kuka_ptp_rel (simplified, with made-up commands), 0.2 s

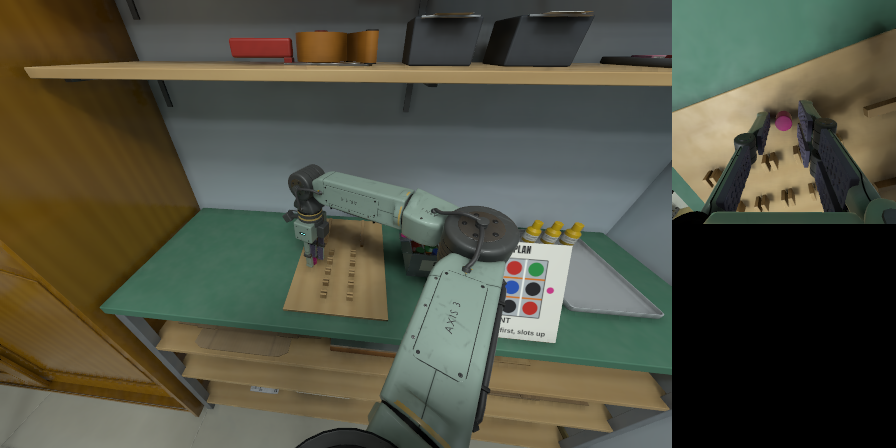R joints 35 104 -91 97 -76 87 -8, 734 129 31, 0 0 -100, 94 -35 0, 30. Torso joints 602. Base. Camera 243 9 527, 80 9 -60, 11 -99 0

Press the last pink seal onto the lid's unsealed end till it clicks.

PTP_REL {A1 -0.01, A2 0.01, A3 0.01, A4 -0.02, A5 0.04, A6 0.05, A7 -0.02}
GRIP(0.0)
